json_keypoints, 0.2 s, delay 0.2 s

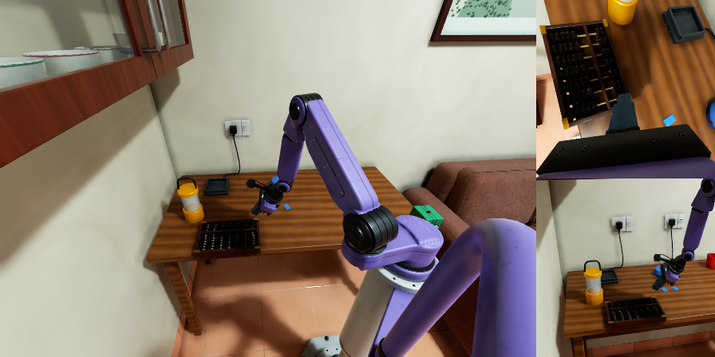R 488 8 101, 55 10 -83, 56 -78 28, 0. Camera 37 472 695, 53 -64 -56, -77 -64 0
{"arm": {"points": [421.6, -3.7, 200.4, 482.6, 15.7, 98.4, 493.7, 0.0, 104.1]}}

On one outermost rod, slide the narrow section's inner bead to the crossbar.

{"arm": {"points": [429.9, -1.1, 187.1, 490.6, 18.5, 85.0, 502.0, 2.5, 90.7]}}
